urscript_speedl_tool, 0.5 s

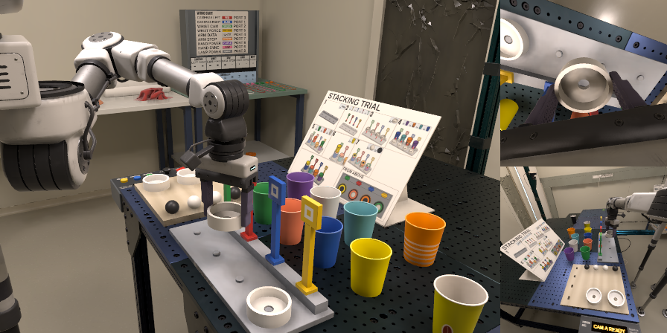R -43 362 715, 0 100 0, -87 -1 50, 75. Base. Camera 492, 0 35 94, 100 -1 0

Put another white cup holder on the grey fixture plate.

speedl(in_tool([0.057, -0.085, 0.143, 0.00, 0.00, 0.00]), a=5)
rq_move(95)
set_base([0.000, 0.000, 0.000])
